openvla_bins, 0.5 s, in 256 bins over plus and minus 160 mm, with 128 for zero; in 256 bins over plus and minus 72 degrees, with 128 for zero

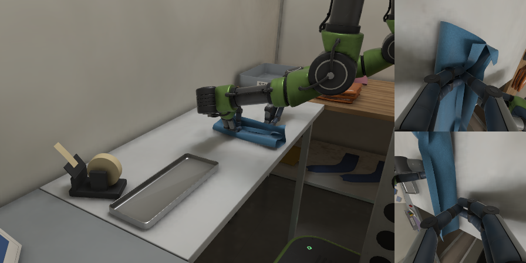R 247 -29 1174, -43 89 -16, 48 38 79, 0, tips 0 -3 145, 12 4 146, -12 3 147. L 138 -19 1168, 32 57 76, 47 -79 40, 0, tips 0 8 146, 12 -2 147, -12 -2 146. Base. Camera 470, 1 -92 -39

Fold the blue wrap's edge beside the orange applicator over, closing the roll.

120 127 105 131 130 127 0 128 128 128 128 128 128 128 128 128 128 128 128 128 128 128 0 128 128 128 128 128 128 128 128 128 128 128 128
